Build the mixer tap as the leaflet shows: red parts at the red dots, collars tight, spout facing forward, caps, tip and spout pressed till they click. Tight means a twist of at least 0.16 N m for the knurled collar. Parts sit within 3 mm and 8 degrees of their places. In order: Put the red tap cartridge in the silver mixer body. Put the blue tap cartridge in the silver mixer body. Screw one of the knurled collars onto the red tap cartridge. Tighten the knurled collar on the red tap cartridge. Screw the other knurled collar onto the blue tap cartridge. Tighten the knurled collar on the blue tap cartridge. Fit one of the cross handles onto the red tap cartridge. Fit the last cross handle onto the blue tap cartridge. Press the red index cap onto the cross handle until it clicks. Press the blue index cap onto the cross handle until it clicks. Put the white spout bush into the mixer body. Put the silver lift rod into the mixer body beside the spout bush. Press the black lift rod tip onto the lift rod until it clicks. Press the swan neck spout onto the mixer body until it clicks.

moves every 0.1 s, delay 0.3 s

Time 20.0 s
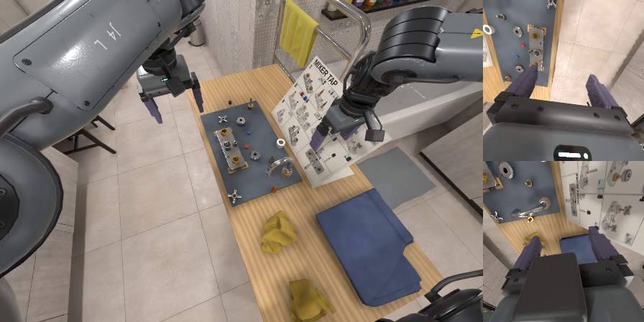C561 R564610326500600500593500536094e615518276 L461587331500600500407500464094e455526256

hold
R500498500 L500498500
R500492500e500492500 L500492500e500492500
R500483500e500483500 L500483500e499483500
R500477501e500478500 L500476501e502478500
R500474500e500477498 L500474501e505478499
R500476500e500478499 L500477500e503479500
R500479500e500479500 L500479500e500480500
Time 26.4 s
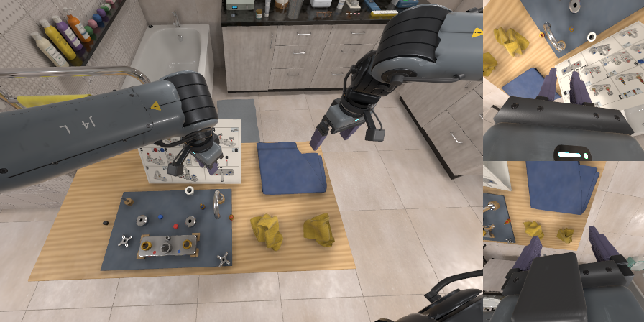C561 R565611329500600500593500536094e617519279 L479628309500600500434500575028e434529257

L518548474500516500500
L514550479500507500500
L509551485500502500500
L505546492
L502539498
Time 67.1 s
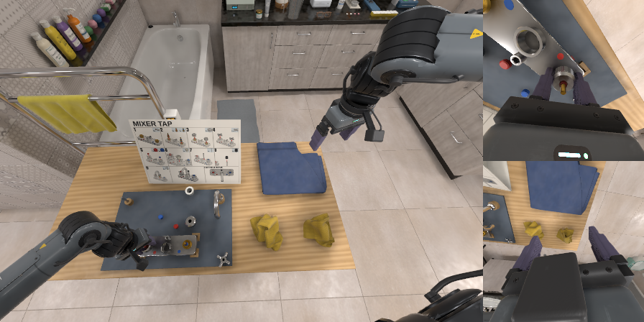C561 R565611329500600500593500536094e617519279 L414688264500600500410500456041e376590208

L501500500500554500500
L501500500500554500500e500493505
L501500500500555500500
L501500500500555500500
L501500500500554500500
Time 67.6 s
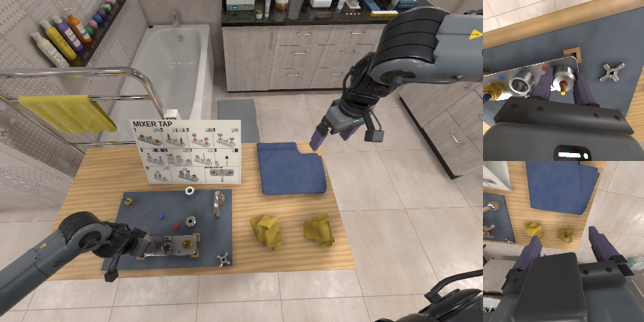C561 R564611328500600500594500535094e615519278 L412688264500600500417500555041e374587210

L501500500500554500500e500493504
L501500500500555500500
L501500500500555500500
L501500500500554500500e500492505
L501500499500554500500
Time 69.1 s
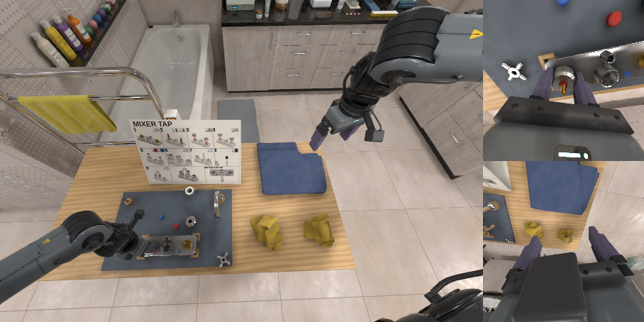C561 R564611328500600500594500535094e615519278 L412688264500600500584500446041e374577216

L500500499500553500500e502490506
L500500500500546500500
L500500500500536500500
L500500500500521500500
hold
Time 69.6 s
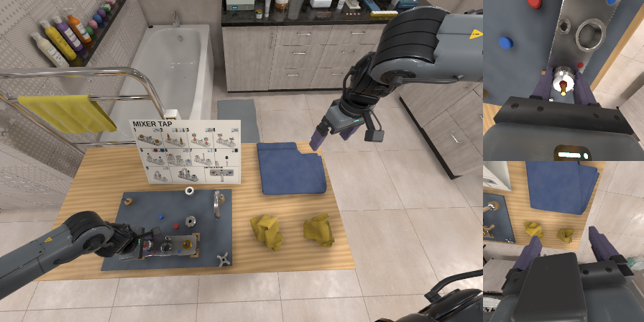C561 R564611328500600500594500535094e615518278 L412688264500600500498500400041e375572219

hold
hold
L500500500500500500513
hold
hold
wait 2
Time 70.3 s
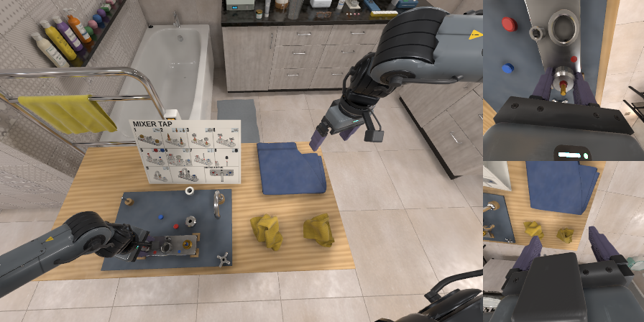C561 R563611329500600500593500537094e616519280 L413688262500600500474500403041e377572217

hold
L500500500500487500500
L500500500500464500500
L500500500500448500500
L500500500500443500500e497507493
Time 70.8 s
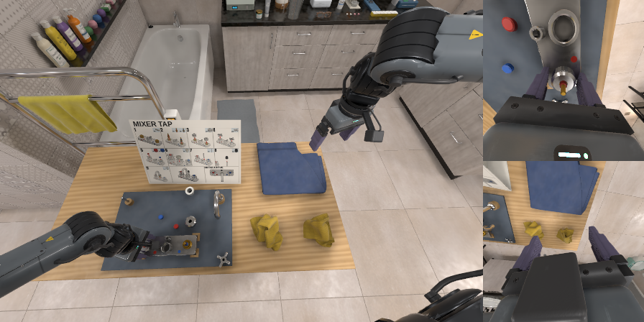C561 R563611329500600500593500537094e616519280 L413688262500600500482500402054e377573217

L500500500500442500500
L500500500500443500500
L500501500500443500500e498507494
L500500500500443500500
L500500500500443500500
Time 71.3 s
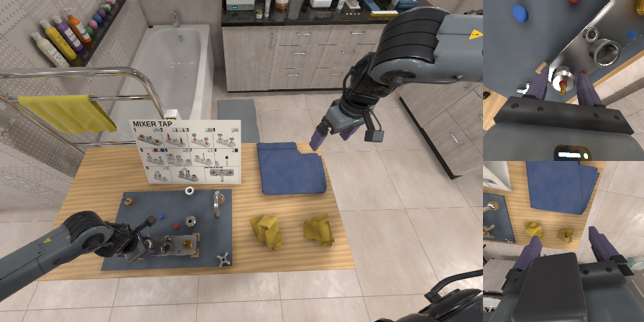C561 R563611329500600500593500537094e616519280 L413688262500600500577500436054e376578214

L500500500500442500500e500506497
L500500500500442500500
L500500500500443500500
L500500500500443500500
L500500500500443500500e500504498
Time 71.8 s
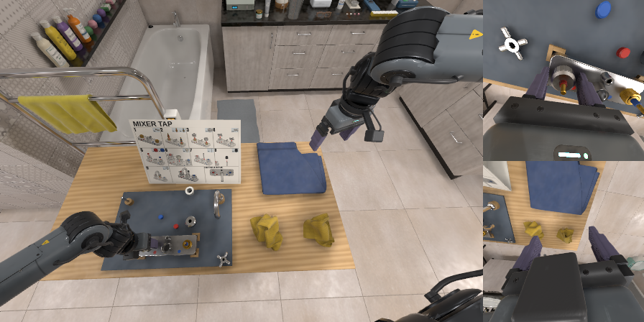C561 R563611329500600500593500537094e616519280 L413688263500600500592500540054e375581211

L500500500500443500500
L500500501499443500500
L500500500499442500500
L500500500500443500500
L500500500500443500500e500504497
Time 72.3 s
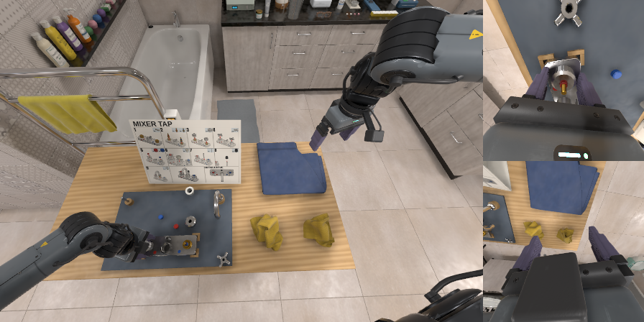C561 R564611328500600500594500535094e615519278 L412688264500600500508500600054e374584211

L500500500500442500500
L500500500500443500460
L500501499500443500460
L500500500500456500460
L500500500500479500500
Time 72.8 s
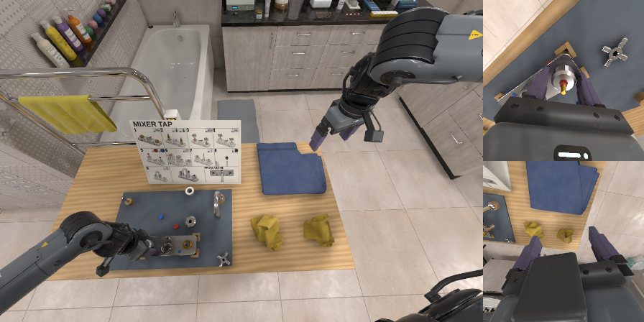C561 R564611328500600500594500535094e615519278 L412688264500600500415500552054e374588209

hold
L500500500500500500460
L501500500500500500490e500497503
L501500500500500500490
L501500500500501500490
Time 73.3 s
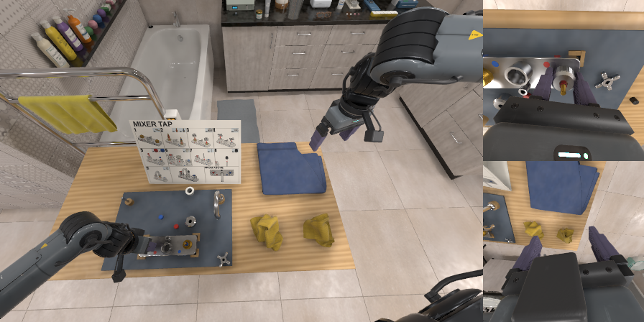C561 R564611328500600500594500535094e615519278 L412688264500600500401500514041e374590209

hold
hold
L501500500500523500500
L501500500500546500500
L501500500500554500500
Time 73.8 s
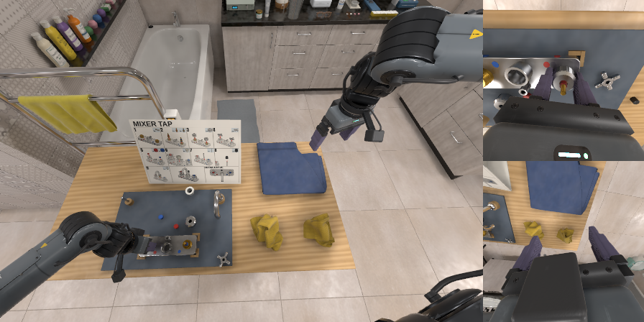C561 R563611329500600500593500537094e616519280 L413688262500600500401500513041e376589207

L501500500500554500500e500493505
L501500500500554500500
L501500500500555500500
L501500500500555500500
L501500500500553500500e500493504
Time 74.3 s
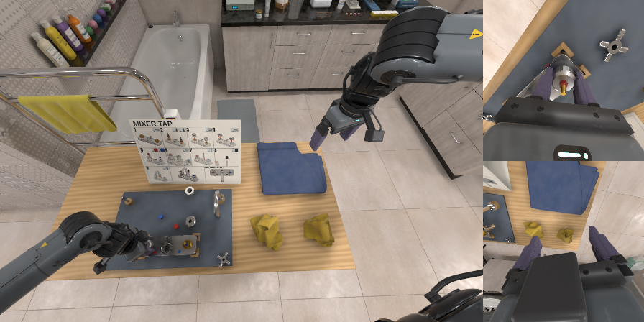C561 R563611329500600500593500537094e616519280 L413688262500600500454500589041e375587208

L501500500500547500500
L501500500500540500500
L501500500500537500500
L501500500500536500500
L501500500500536500500e501494505
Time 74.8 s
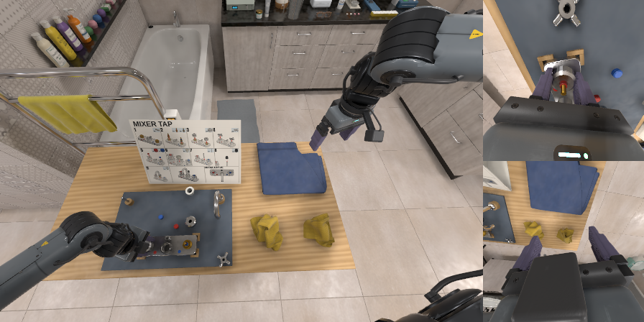C561 R564611328500600500594500535094e615519278 L412688264500600500546500589041e374584212

L501500500500536500500
L501500500500536500500
L501500500500536500500
L501500500500536500500
L501500500500537500500e501494505
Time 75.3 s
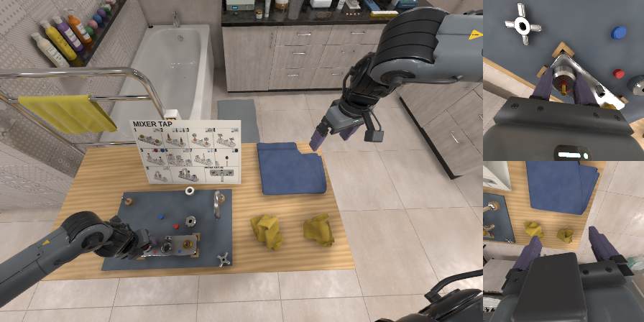C561 R564611328500600500594500535094e615519278 L412688264500600500592500539041e374581214

L500500500500537500500
L500500500500536500500
L500500500500536500500
L500500500500536500500
L500500500500536500500e501494504
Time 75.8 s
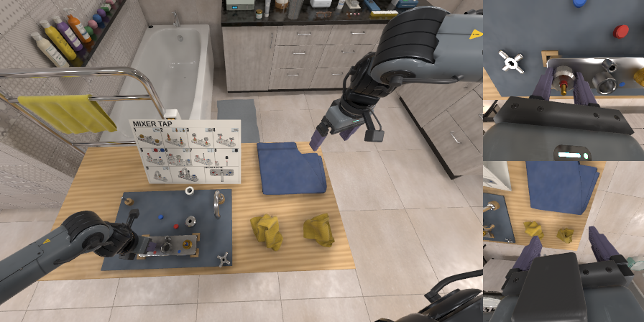C561 R564611328500600500594500535094e615519278 L412688264500600500595500470041e374579215

L500500500500536500500
L500500500500537500500
L500500500500537500500
L501500500500538500500
L500500500500490500500
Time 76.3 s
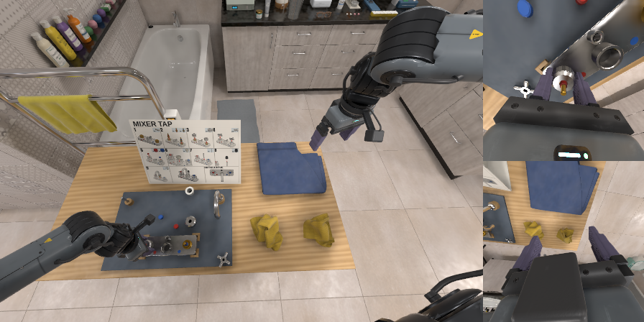C561 R564611328500600500594500535094e615519278 L412688264500600500555500417040e374576217

L500500500500474500490
L499500500500491500490
L499500500500500500490
L499500500500500500490
L500500500500501500500
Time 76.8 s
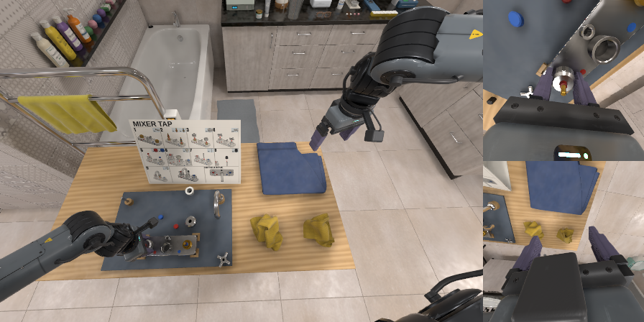C561 R564611328500600500594500535094e615519278 L412688264500600500552500414040e374577217

L500500500500506500500
L500500500500510500500
L500500500500511499500
L500500499500510500500
hold
L500500500
hold
